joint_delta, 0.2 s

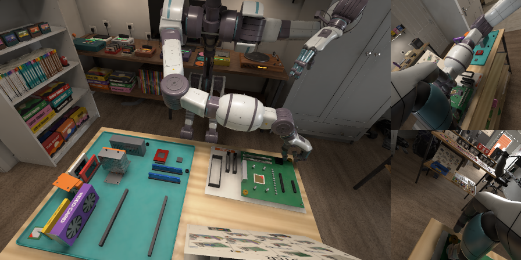R joints 92 -10 -90 76 70 -48 -2, 538 471 44, 0 5 -100, 3 100 5, 15, tips 21 34 154, 23 83 155, 9 54 93. L joints 121 119 -70 139 119 -74 -17, 331 429 386, 0 0 -100, -77 64 0, 119, tips 21 12 152, 34 -127 155, 9 -129 155. Torso joints 477. Base. Camera 1156 66 694, -74 -7 -67, -15 99 7

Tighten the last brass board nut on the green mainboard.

R498501499497508508487501t500499500i499500501m500500500 L499500498500499501499500t501500500i500498500m500499500 B500500500
